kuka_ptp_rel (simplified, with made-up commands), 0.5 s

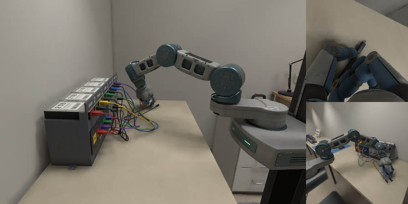R joints 12 24 66 60 52 38 139, 488 -499 27, -35 -52 -78, -83 56 0, 9, tips 0 -14 158, -23 0 95, 0 14 158, 16 0 125. Torso joints 574. Base. Camera 574 665 434, -9 -94 -33, -100 8 3

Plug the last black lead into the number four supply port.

PTP_REL {A1 0.70, A2 -0.34, A3 1.82, A4 -1.02, A5 -0.40, A6 -0.66, A7 0.65}
GRIP(8.3)
